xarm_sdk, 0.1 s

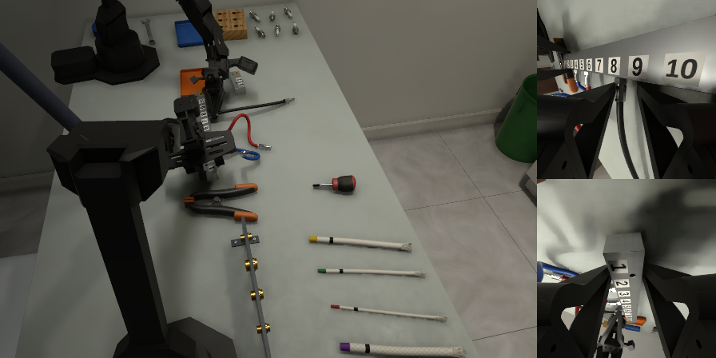R 212 -41 22, 22 38 -90, -98 12 -18, 30. L 266 131 20, -20 -69 -70, 20 67 -71, 24. Camera 151 -651 672, 20 62 -76, 95 -32 0
right.set_servo_cartesian([211.6, -40.7, 21.5, -168.6, 23.6, -92.6])
right.set_gripper_position(385)
left.set_servo_cartesian([265.8, 130.7, 20.1, -134.5, 0.1, 163.8])
left.set_gripper_position(305)

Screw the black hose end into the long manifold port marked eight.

right.set_servo_cartesian([211.8, -40.6, 21.5, -168.6, 23.6, -92.7])
right.set_gripper_position(331)
left.set_servo_cartesian([265.7, 128.9, 22.5, -144.0, -2.2, 166.1])
left.set_gripper_position(296)
